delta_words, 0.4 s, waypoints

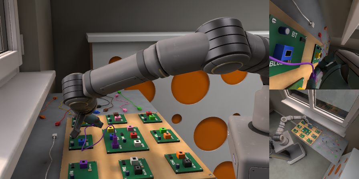R -107 282 803, 52 68 51, -70 0 72, 2, tips 15 30 90, 15 51 91, 5 38 53. Base. Camera 1133, 0 22 98, 100 1 0

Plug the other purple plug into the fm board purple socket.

R up 90 near 3 tipnear 9 cw 7 tipleft 18 close 2t500503499i501496498m500500500 B500500500
